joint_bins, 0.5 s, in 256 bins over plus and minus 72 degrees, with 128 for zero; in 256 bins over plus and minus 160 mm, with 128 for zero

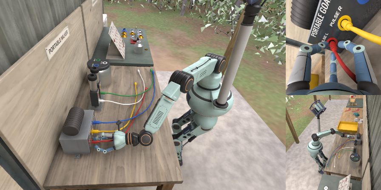R joints -56 79 54 54 -55 141, 560 606 880, 96 25 -15, -14 -5 -99, 30, tips 0 -23 146, 20 11 147, -20 11 146. Torso joints 288. Base. Camera 291 1057 1607, 10 -77 -63, -98 -20 8

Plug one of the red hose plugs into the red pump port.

128 129 127 128 128 128 33 128 133 128 123 125 128 132 126 128 128 128 128 128
